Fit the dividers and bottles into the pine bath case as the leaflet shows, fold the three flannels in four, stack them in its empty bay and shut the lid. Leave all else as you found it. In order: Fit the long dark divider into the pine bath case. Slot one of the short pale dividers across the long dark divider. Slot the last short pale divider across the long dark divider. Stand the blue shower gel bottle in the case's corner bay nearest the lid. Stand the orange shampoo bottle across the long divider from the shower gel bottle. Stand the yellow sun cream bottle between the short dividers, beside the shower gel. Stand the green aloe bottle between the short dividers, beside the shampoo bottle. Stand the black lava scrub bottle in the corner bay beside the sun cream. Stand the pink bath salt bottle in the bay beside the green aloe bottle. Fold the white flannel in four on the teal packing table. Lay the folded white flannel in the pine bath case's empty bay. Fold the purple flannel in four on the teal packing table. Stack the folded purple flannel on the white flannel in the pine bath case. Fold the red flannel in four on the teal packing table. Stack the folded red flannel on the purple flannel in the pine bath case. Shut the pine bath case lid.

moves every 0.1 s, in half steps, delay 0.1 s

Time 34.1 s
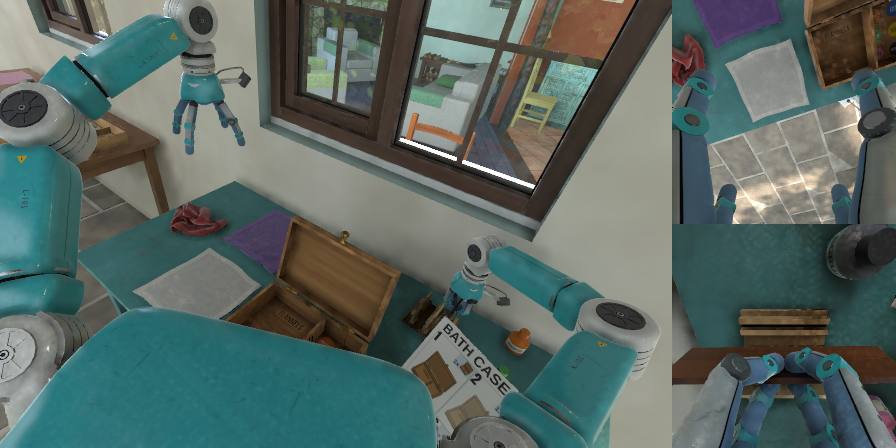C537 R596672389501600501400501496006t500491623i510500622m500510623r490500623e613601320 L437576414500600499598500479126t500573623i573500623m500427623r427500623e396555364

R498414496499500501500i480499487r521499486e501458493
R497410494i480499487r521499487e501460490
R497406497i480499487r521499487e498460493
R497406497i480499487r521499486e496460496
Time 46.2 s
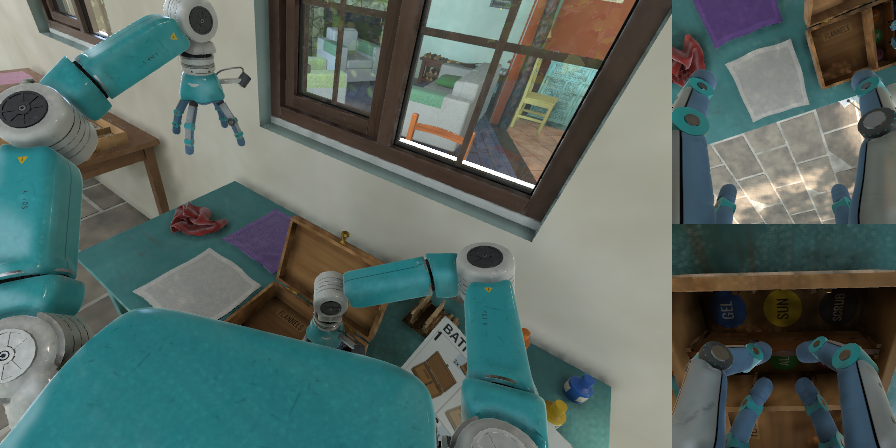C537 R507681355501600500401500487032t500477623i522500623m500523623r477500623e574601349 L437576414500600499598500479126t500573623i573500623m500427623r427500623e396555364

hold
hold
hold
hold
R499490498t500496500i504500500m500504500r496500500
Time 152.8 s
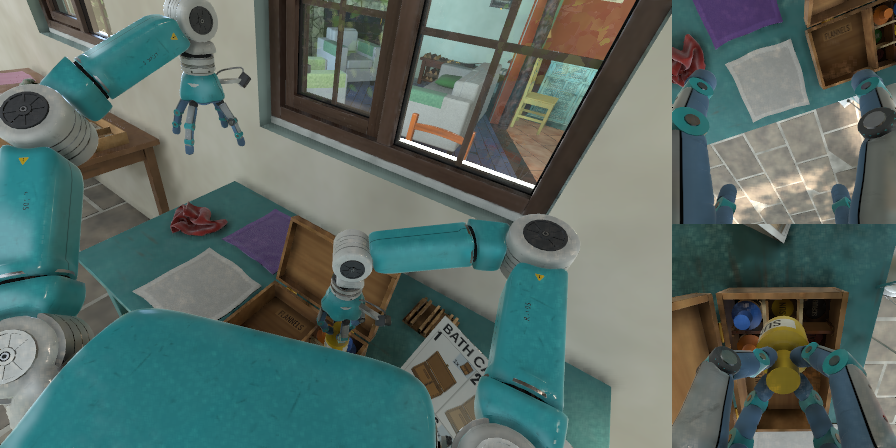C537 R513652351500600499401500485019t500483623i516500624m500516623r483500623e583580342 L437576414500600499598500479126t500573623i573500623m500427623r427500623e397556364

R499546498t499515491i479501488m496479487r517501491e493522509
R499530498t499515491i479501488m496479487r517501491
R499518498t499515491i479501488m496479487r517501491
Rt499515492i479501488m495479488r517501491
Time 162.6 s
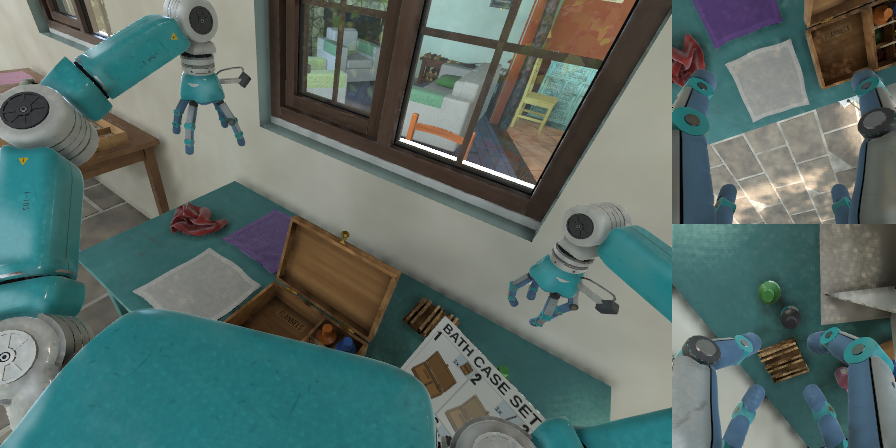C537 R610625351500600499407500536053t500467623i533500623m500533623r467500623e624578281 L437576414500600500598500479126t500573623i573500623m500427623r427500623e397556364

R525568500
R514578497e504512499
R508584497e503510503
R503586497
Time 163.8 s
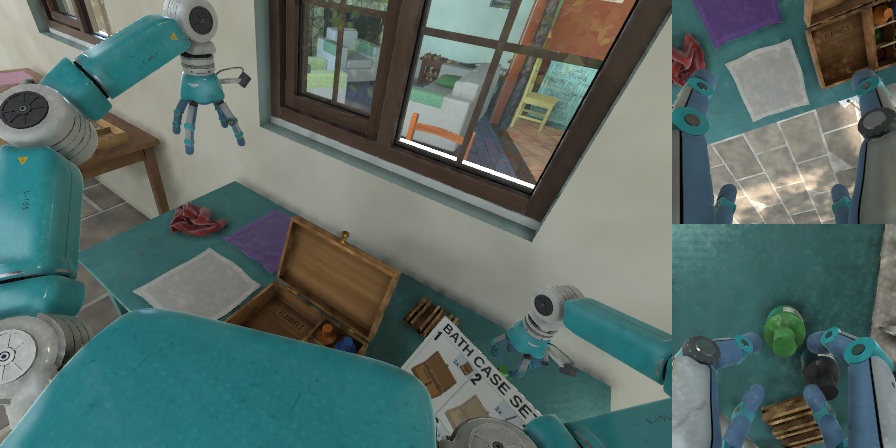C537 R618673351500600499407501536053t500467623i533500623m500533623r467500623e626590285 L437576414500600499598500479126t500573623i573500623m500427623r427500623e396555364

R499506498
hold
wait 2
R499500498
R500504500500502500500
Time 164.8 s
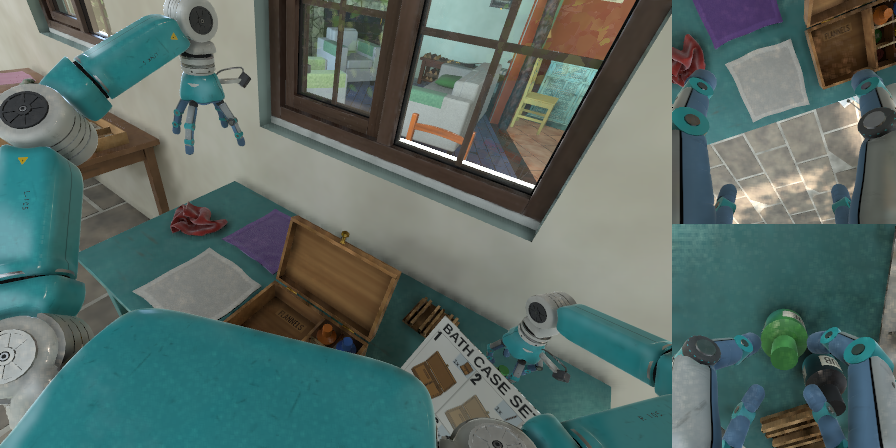C537 R618679351500600499407501537053t500467623i533500623m500533623r467500623e626592287 L437576414500600499598500479126t500573623i573500623m500427623r427500623e396555364

R498524501e498506513
R498520501500502500500
R500512500
R501506497
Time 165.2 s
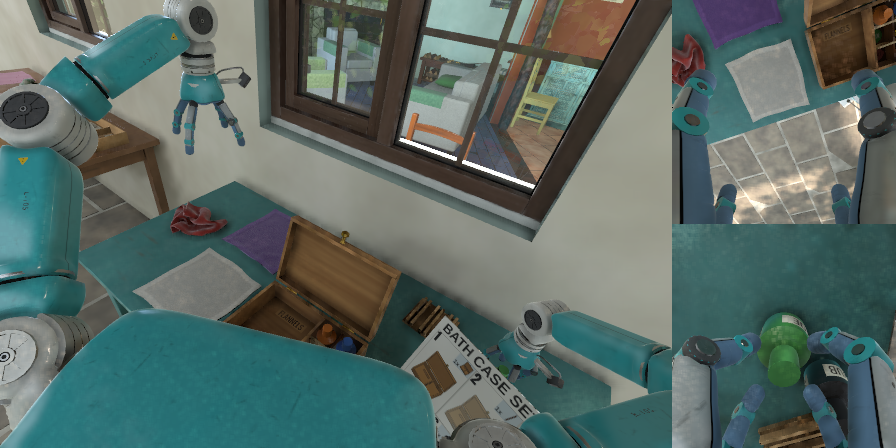C537 R618684351500600500407500537053t500467623i533500623m500533623r467500623e626593289 L437576414500600499598500479126t500573623i573500623m500427623r427500623e397556364

hold
R499498498
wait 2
Rt500504500i496500500m500495500r503500500
Ri495500500r504500500
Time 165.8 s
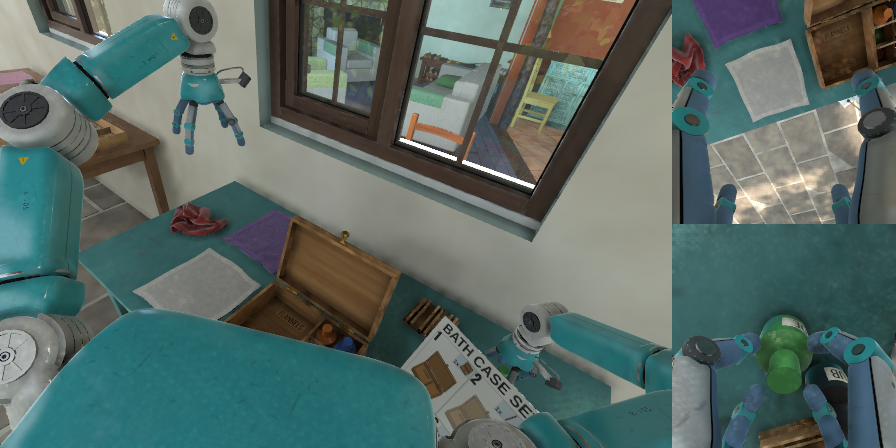C537 R618686351500600500407500537053t500467623i533500623m500533623r467500623e626594289 L437576414500600499598500479126t500573623i573500623m500427623r427500623e397556364

Rt500505500i495500500m500495500r504500500
Rt500504500i495500500m500495500r504500500
Rt500504500i495500500m500495500r504500500
Rt500504500i495500500m500495500r504500500
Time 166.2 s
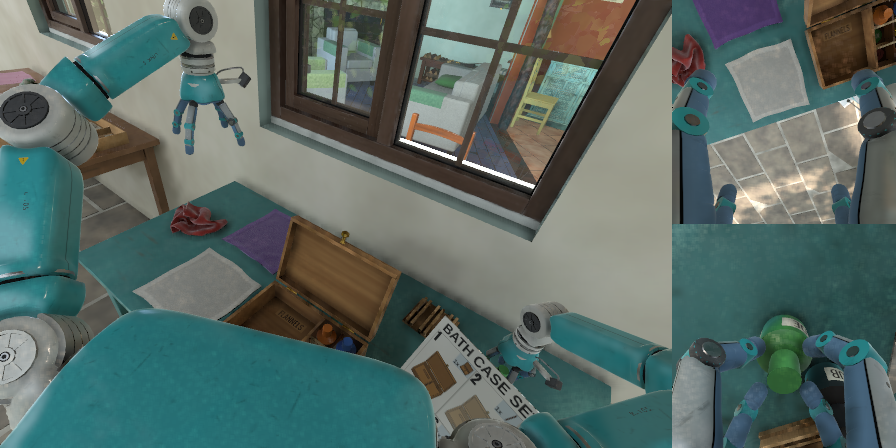C537 R618685351500600500407500537043t500472623i528500623m500528623r471500623e626594289 L437576414500600499598500479126t500573623i573500623m500427623r427500623e397556364

Rt500504500i495500500m500494500r504500500
Rt500504500i495500500m500494500r504500500
Rt500504500i495500500m500494500r504500500
Rt500504500i495500500m500494500r504500500
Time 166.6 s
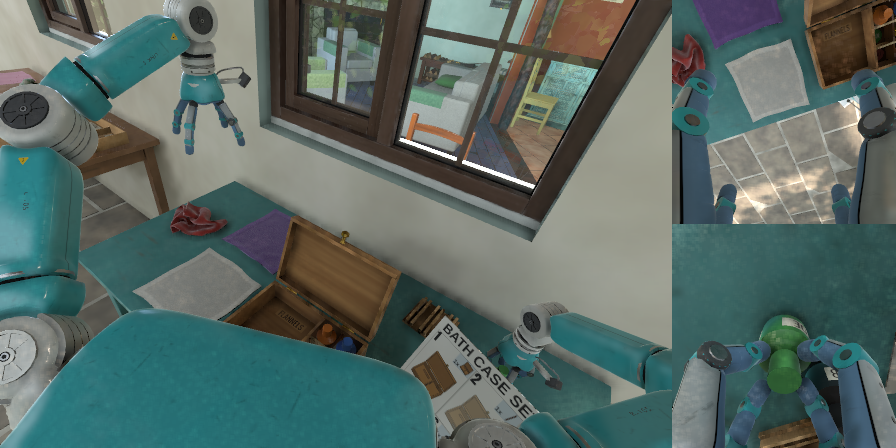C537 R618685351500600500407500537032t500477623i523500623m500522623r475500623e626594289 L437576414500600499598500479126t500573623i573500623m500427623r427500623e397556364

Rt500504500i495500500m500494500r504500500
Rt500504500i495500500m500494500r504500500
Rt500504500i494500499m500494499r504500500
Rt500499500i499500499m500499499r504500500
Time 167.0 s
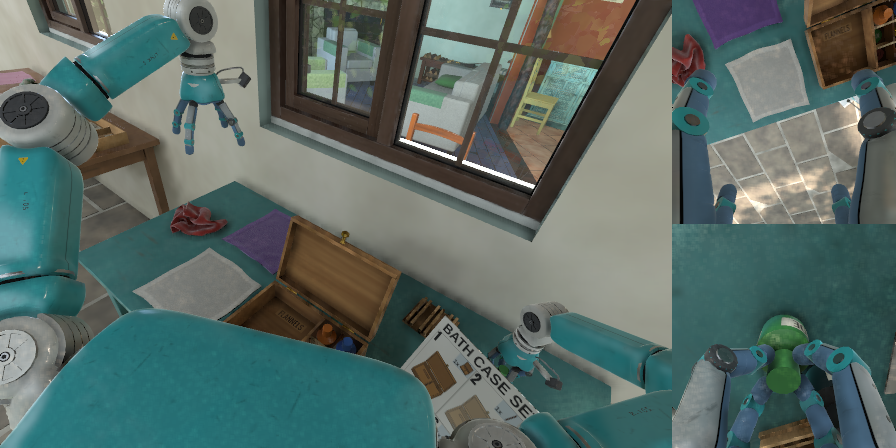C537 R618685351500600500407500537023t500481623i518500624m500517624r480500623e626594289 L437576414500600499598500479126t500573623i573500623m500427623r427500623e397556364

Rt500499500r504500500
Rr505500500
Rt500505498i493500497m500492497r504500498
Rt500511496i485500494m500485493r511500494
Rt500512495i483500493m500483492r513500493
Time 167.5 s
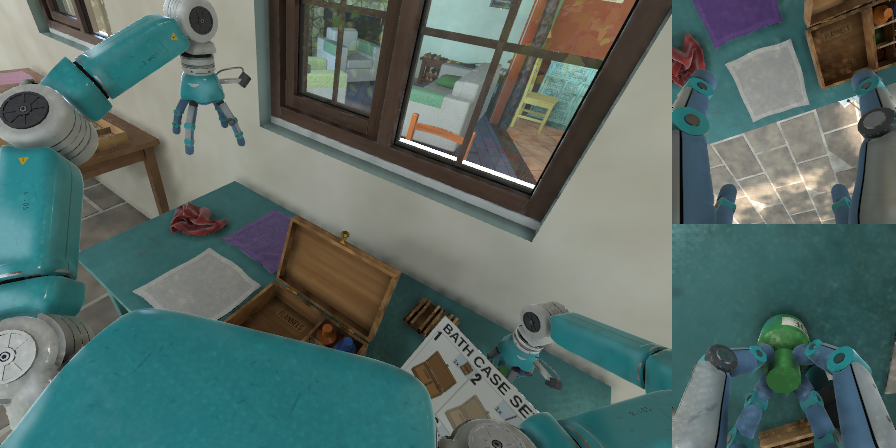C537 R618685351500600500407500537022t500481623i518500623m500516623r483500623e626594289 L437576414500600499598500479126t500573623i573500623m500427623r427500623e397556364

hold
Rt500510496
hold
hold
hold
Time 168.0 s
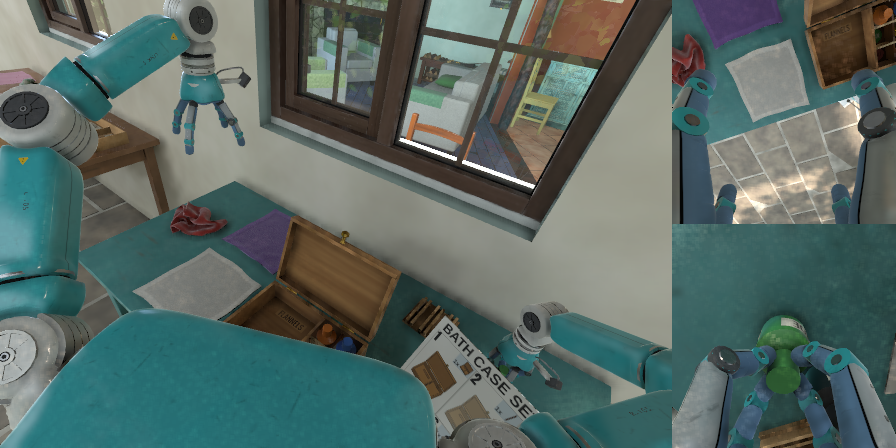C537 R618685351500600500407500537020t500482623i517500623m500515623r484500622e626594289 L437576414500600499598500479126t500573623i573500623m500427623r427500623e397556364

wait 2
R499494498
R499490498
R500480500
R499474498
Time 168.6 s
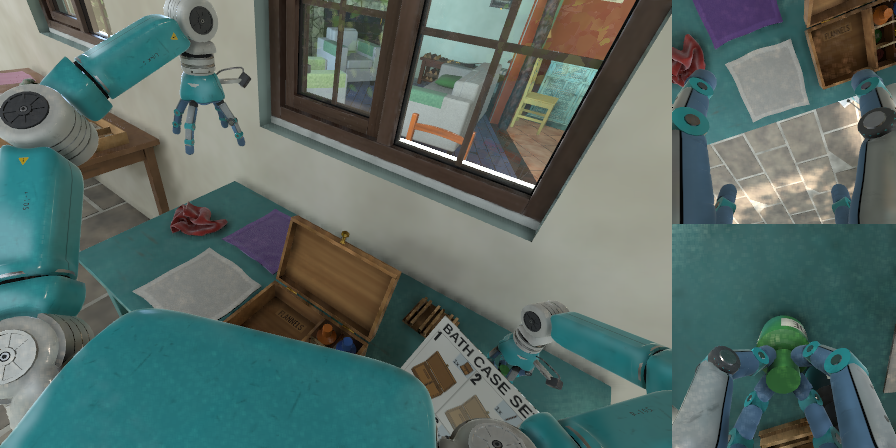C537 R618684351500600500407500537020t500482623i517500623m500515623r484500622e626594289 L437576414500600499598500479126t500573623i573500623m500427623r427500623e397556364

R499470498
R499470498t500511495i483500492m499484492
R499476498t500512494i482500490m499482490r514500492
R499486498t500513493i480500489m499480489r516500491
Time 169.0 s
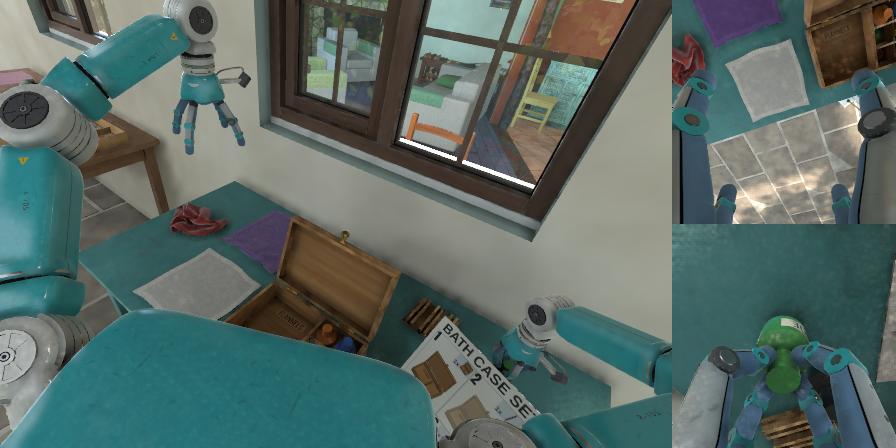C537 R618679351500600500407500537020t500482623i517500623m500515623r484500622e626591287 L437576414500600499598500479126t500573623i573500623m500427623r427500623e397556364

R499492498t500514493i479500488m499479488r517500491
Rm499479488
Rm499479488
hold
R500496500m499479488
R500490500m499479488
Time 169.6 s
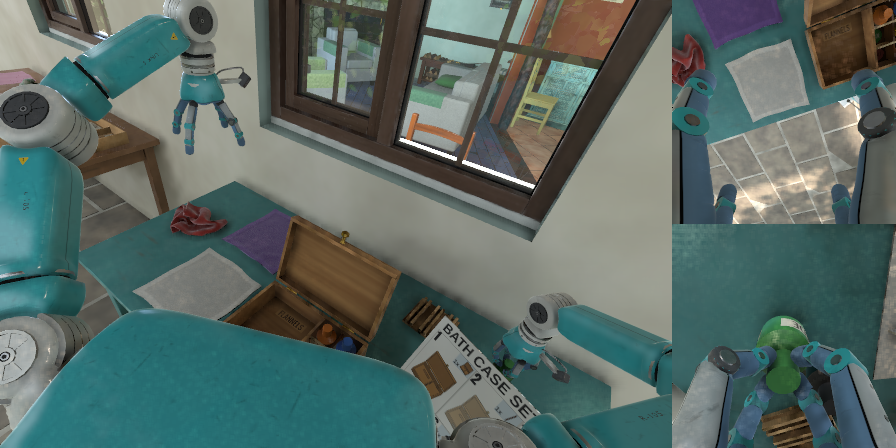C537 R618678351500600500407500537019t500482623i517500623m500515623r484500622e626591287 L437576414500600499598500479126t500573623i573500623m500427623r427500623e397556364

R499482498m499479488
R499468496m498479488
R497452499m498479488
R497436499m498479488
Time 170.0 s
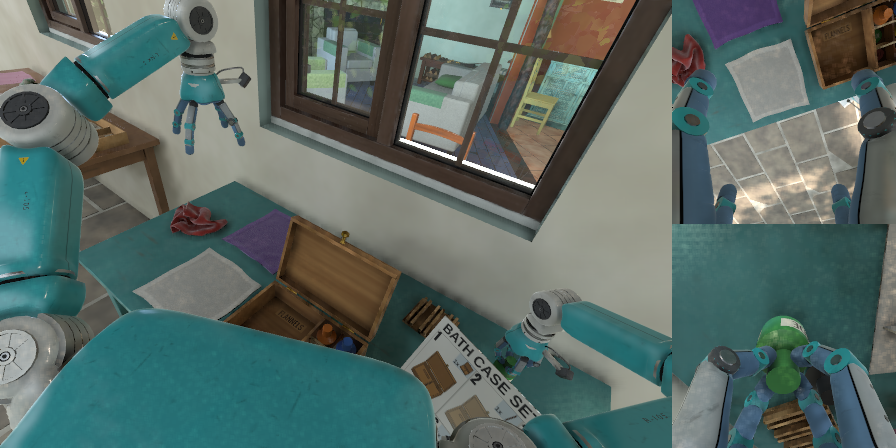C537 R618674351500600500407500538019t500482623i517500623m500515623r484500622e626590285 L437576414500600499598500479126t500573623i573500623m500427623r427500623e397556364

R497422499m498479488r516500492
R497412497m498479488
R497408497m498479488
R495406498m498479488
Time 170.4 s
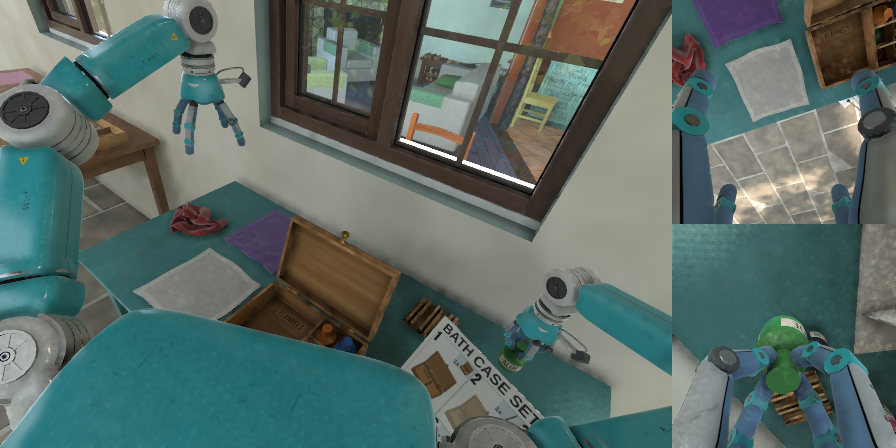C537 R617657351500600501407500538019t500482623i517500623m500515623r484500622e626585281 L437576414500600499598500479126t500573623i573500623m500427623r427500623e397556364

R496406499m498479488
R497406499m498479488
R497406499m498479488
R497406499m498479488r516501492e493476498
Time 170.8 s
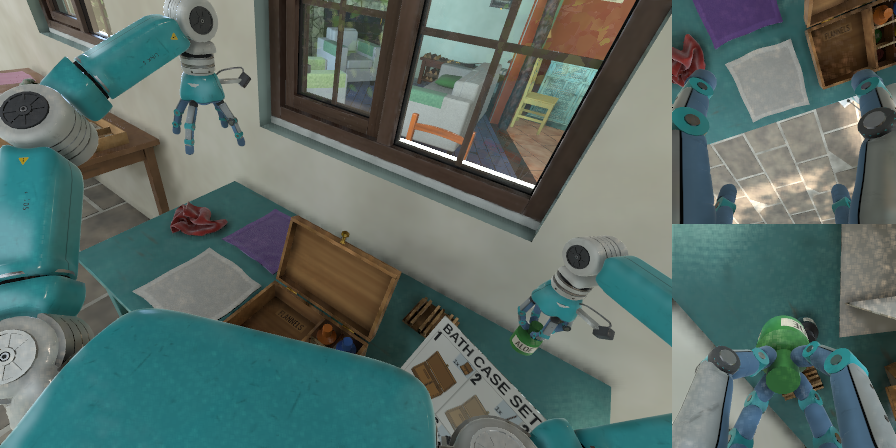C537 R616637351500600501407500538019t500482623i517500623m500515623r484500622e625581279 L437576414500600499598500479126t500573623i573500623m500427623r427500623e397556364

R495408498i479501488m498479488r516501492
R493410498500498500500i479501488m498479488r516501492
R487418498i479501488m497479488r516501492
R472432499500496500500i479501488m497479488r516501492
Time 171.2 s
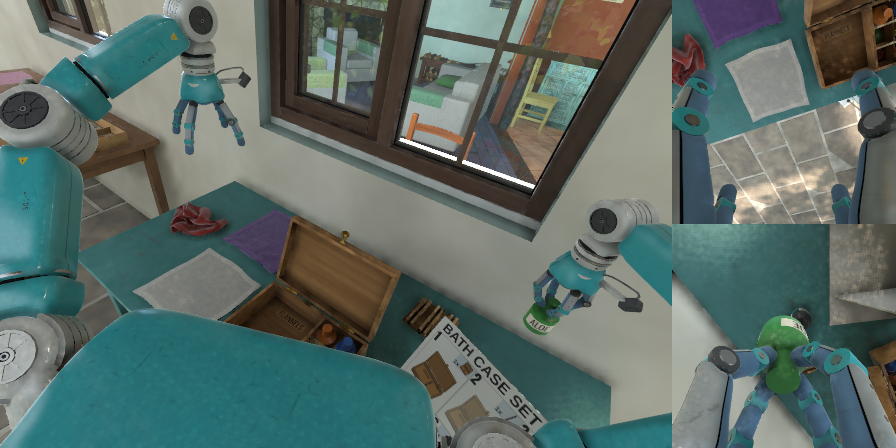C537 R615618351500600501407499537019t500482623i517500623m500515623r484500622e623577279 L437576414500600500598500479126t500573623i573500623m500427623r427500623e396556364

R456448501500494500500i479501488m497479488r516501492
R437468503500490500500t499514493i479501488m497479488r516501492
R425482503500488500500i479501488m497479488r516501492
R416492502498488501500i479501488m497479488r516501492
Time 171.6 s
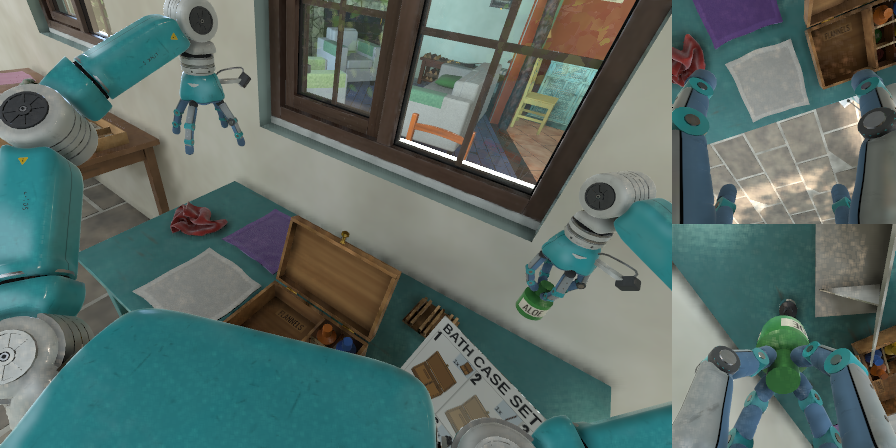C537 R605609352500600501405500532019t500482623i517500623m500515623r484500622e622574282 L437576414500600499598500479126t500573623i573500623m500427623r427500623e396556364

R410496502498488501500i479501488m497479488r515501492
R408498503500486500500i479501488m497479488e487484534
R407498501500486500500i479501488m497479488
R407498501500486500500i479501488m497479488
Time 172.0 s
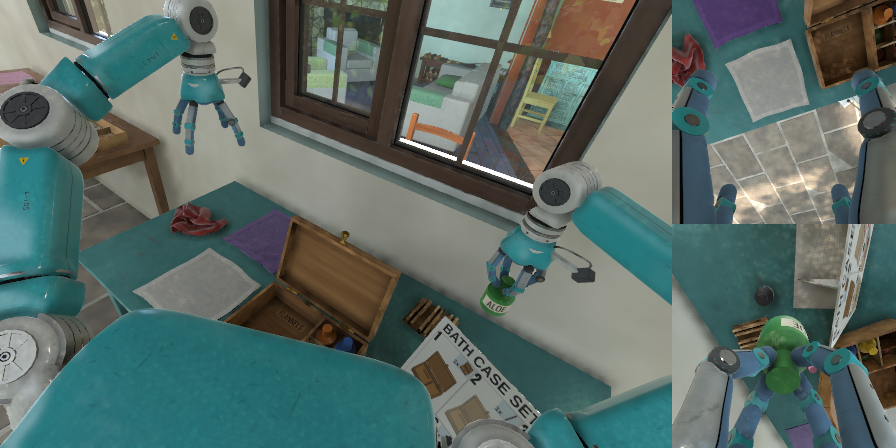C537 R586609353500600500403500522019t500482623i517500623m500515623r484500622e620572289 L437576414500600499598500479126t500573623i573500623m500427623r427500623e397556364

R408498503501486502500i479501488m497479488
R410498504501486502500i479501488m497479488
R410498502500486500500i479501488m497479488r515501493
R407498501500486500500i479501488m497479488r515501493e467480556
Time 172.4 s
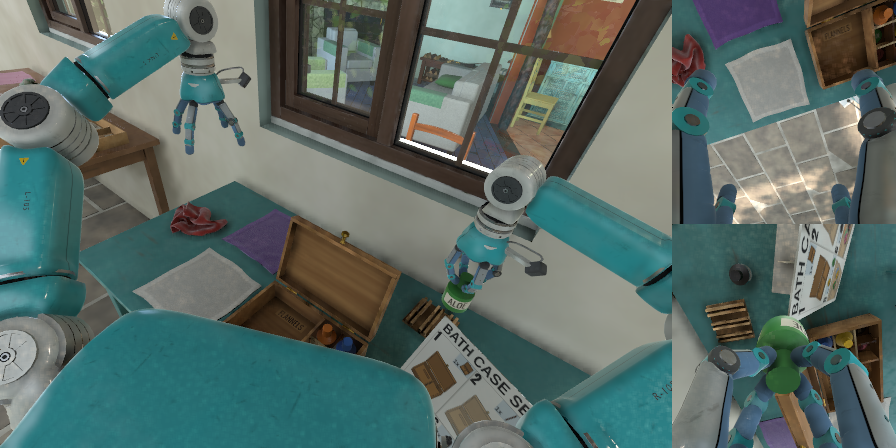C537 R566609353500600500401500512019t500482623i517500623m500515623r484500622e616569300 L437576414500600500598500479126t500573623i573500623m500427623r427500623e397556364

R407498501501486502500i479501488m497479488r516501493e459478557
R410498502501486502500i479501488m497479488r516501492
R410498502500486500500i479501488m497479488r516501492
R410496502500486500500i479501488m496479488r516501492
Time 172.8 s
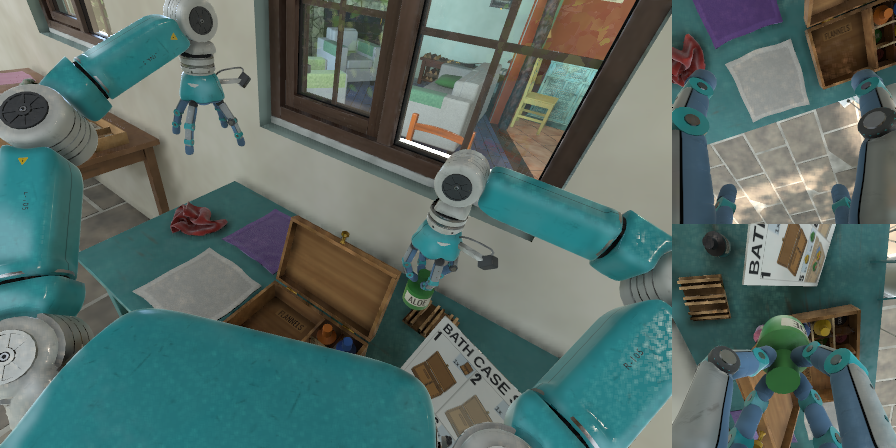C537 R546610354500600500400500502019t500482623i517500623m500515623r484500623e608565312 L437576414500600500598500479126t500573623i573500623m500427623r427500623e396556364

R408498503500486500500i479501488m496479488r516501492
R410500502501488502500i479501488m496479488r516501492e439486551
R414504503501488502500i479501488m496479488r516501492e437486545
R421516504500490500500i479501488m496479488r516501492
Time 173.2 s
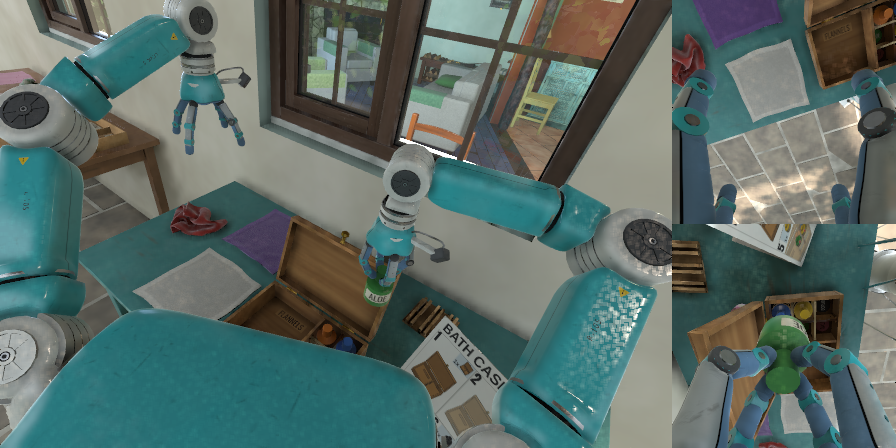C537 R527610355500600500400500492019t500482623i517500623m500515623r484500623e595562325 L437576414500600499598500479126t500573623i573500623m500427623r427500623e397556364

R427530504500492500500i479501488m496479488r516501492
R437544507501494502500i479501488m496479488r516501492
R446558510t499514492i479501488m496479487r516501491
R453568510t499514492i479501488m496479487r516501491
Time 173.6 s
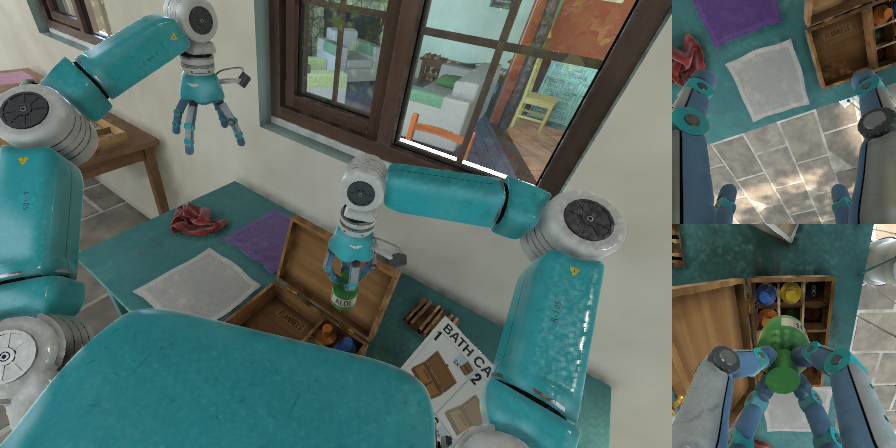C537 R512618357500600500401500486019t500482623i517500623m500515623r484500623e583563334 L437576414500600499598500479126t500573623i573500623m500427623r427500623e397556364

R455574511t499514492i479501488m496478487r516501491e459528534
R461576509t499514493i479501488m496479488r516501492
R467576507t499514493i479501488m496479488r516501492
R477580506t499514493i479501488m496479488r516501492
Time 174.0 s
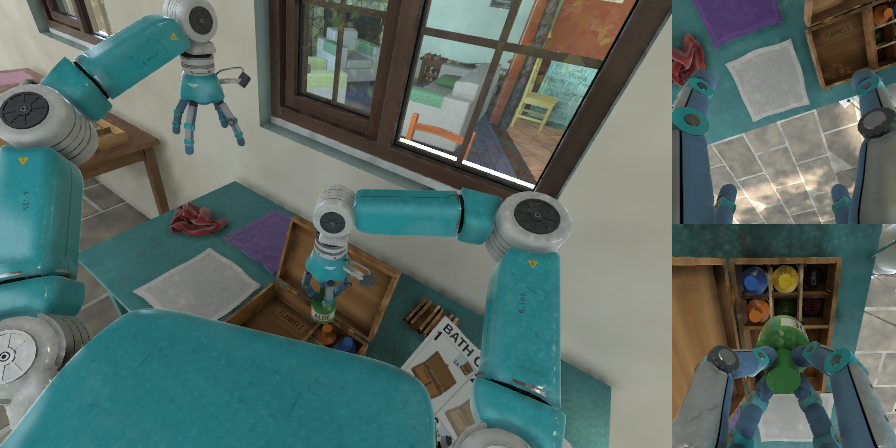C537 R503635359500600500401500486019t500482623i517500623m500515623r484500623e574570342 L437576414500600500598500479126t500573623i573500623m500427623r427500623e397556364

R484582503t499514493i479501488m496479488r516501492
R492580501t499514493i479501488m496479488r516501492
R496576499t499514493i479501488m496479488r516501492e488538515
R499562498t499514493i479501488m496479488r516501492
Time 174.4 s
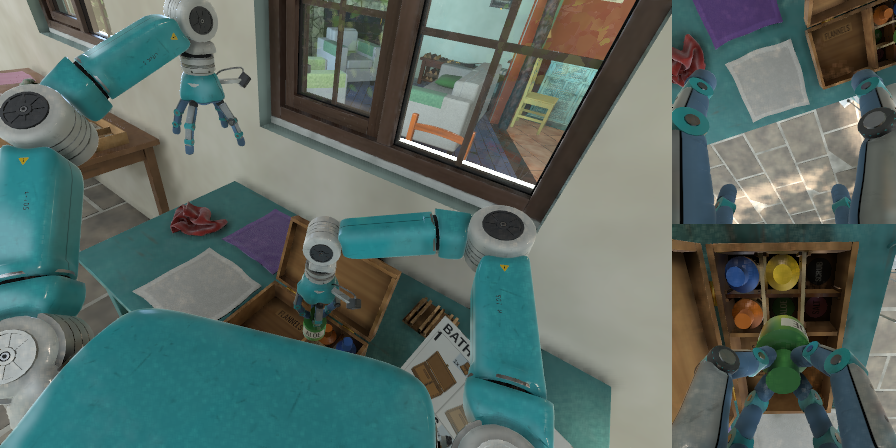C537 R500653361500600500401500486019t500482623i517500623m500515623r484500623e570580347 L437576414500600499598500479126t500573623i573500623m500427623r427500623e397556364

R499548498t499514493i479501488m496479488r516501492
R499532498t499514493i479501488m496479488r516501492
R499518498t499514493i479501488m496479488r516501492
Rt499514493i479501488m496479488r516501492
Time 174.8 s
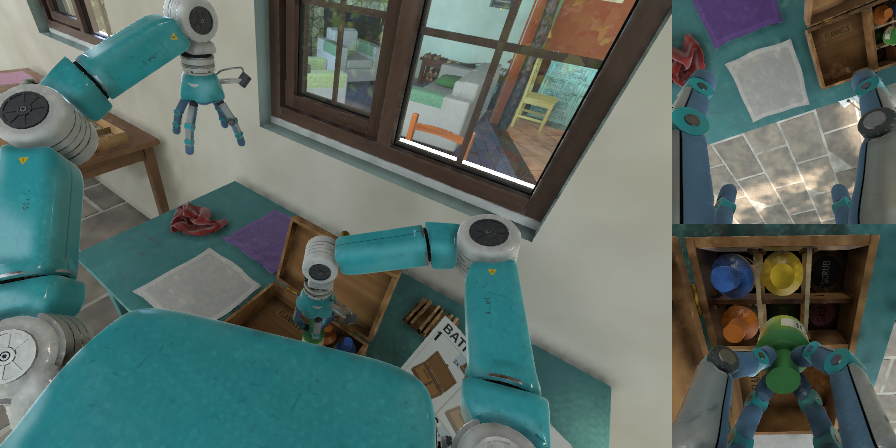C537 R500663361499600500401499486019t500482623i517500623m500515623r484500623e568586349 L437576414500600499598500479126t500573623i573500623m500427623r427500623e396556364

R501498497t499514493i479501488m496479488r516501492
Rt499514493i479501488m496479488r516501492
Rt499514493i480501488m496479488r516501492
Rt499514493i480501488m496479488r516501492
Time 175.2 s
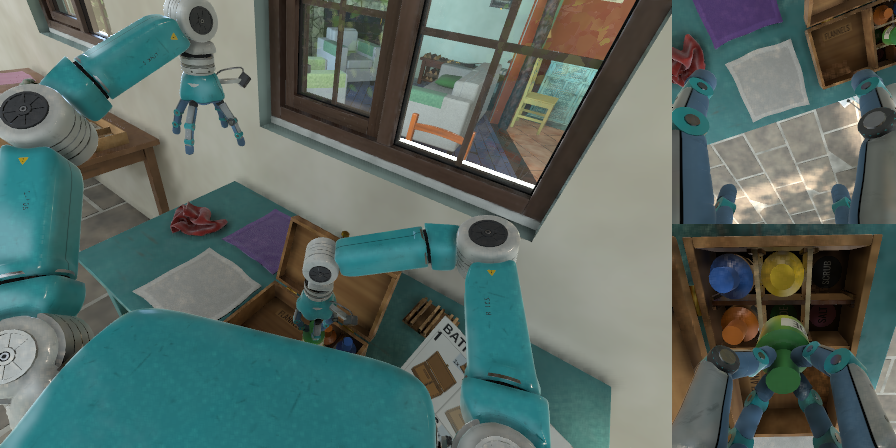C537 R500664360499600500401499486019t500482623i517500623m500515623r484500623e568586349 L437576414500600499598500479126t500573623i573500623m500427623r427500623e396556364

R499498498t499514493i480501488m496479488r516501492
R499500498t499514493i480501489m495479488r516501492
R499504496t499514493i480501489m495479488r516501492
R499508496t499514493i480501489m495479488r516501492
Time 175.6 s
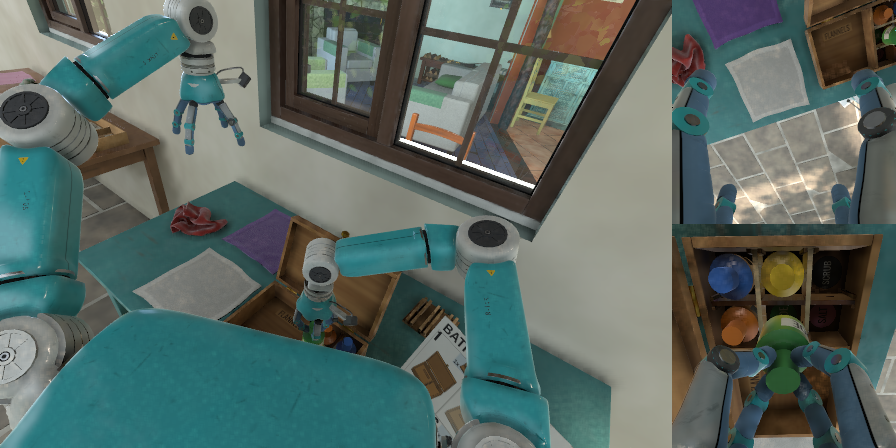C537 R500664360499600500401499486019t500482623i517500623m500515623r484500623e568587349 L437576414500600499598500479126t500573623i573500623m500427623r427500623e396556364

R499508496t499514493i480501489m495479488r516501492
R499508498t499514493i480501489m495479488r516501492
R499508498499500498500t499514493i480501489m495479488r516501492
R499508498t499514493i480501489m495479488r516501492
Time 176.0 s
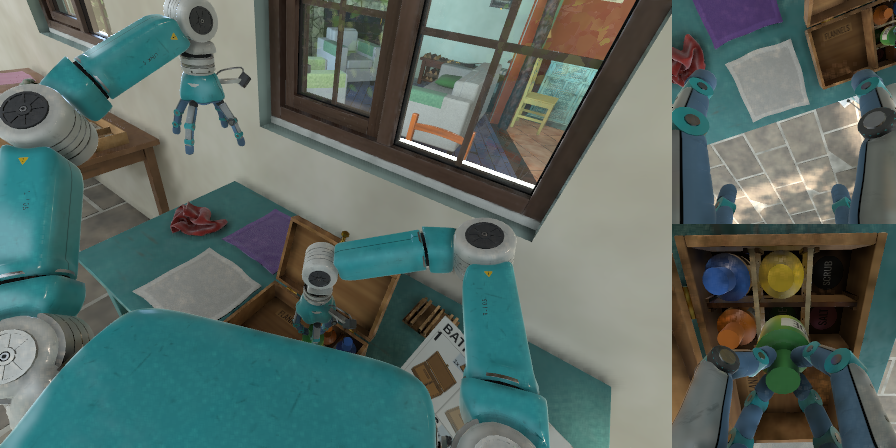C537 R500667360500600500401500486019t500482623i517500623m500515623r484500623e568588349 L437576414500600499598500479126t500573623i573500623m500427623r427500623e396556364

R499508498t499514493i480501489m495479488r516501492
R501508497t499514493i480501489m495479488r516501492
R501508497t499514493i480501489m495479488r516501492
R499508498t499514493i480501489m495479488r516501492
